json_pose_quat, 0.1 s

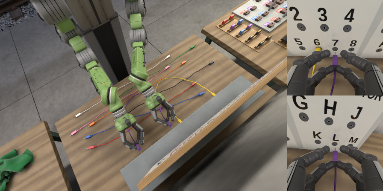R 688 -243 70, 86 -11 -50, 0 -98 21, 20, tips 18 -18 146, 18 18 146, -18 9 144, -18 -9 144. L 690 -62 71, 87 0 -50, 0 -100 0, 20, tips 18 18 147, 18 -18 147, -18 -8 145, -18 9 145. Base. Camera 796 -205 710, -40 19 -90, 59 80 -10
{"right": {"position": [0.688, -0.243, 0.070], "rotation": [0.091, 0.865, 0.051, 0.490], "gripper": 0.020, "thumb": [0.018, -0.018, 0.146], "index": [0.018, 0.018, 0.146], "middle": [-0.018, 0.009, 0.144], "ring": [-0.018, -0.009, 0.144]}, "left": {"position": [0.690, -0.062, 0.071], "rotation": [0.002, 0.866, -0.001, 0.500], "gripper": 0.020, "thumb": [0.018, 0.018, 0.147], "index": [0.018, -0.018, 0.147], "middle": [-0.018, -0.008, 0.145], "ring": [-0.018, 0.009, 0.145]}, "base": [0.000, 0.000, 0.000]}

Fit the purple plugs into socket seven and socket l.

{"right": {"position": [0.690, -0.242, 0.071], "index": [0.018, 0.018, 0.147], "middle": [-0.018, -0.008, 0.135], "ring": [-0.018, 0.008, 0.135]}, "left": {"position": [0.692, -0.062, 0.071], "rotation": [-0.001, 0.869, -0.002, 0.494], "middle": [-0.018, 0.009, 0.136], "ring": [-0.018, -0.008, 0.136]}}
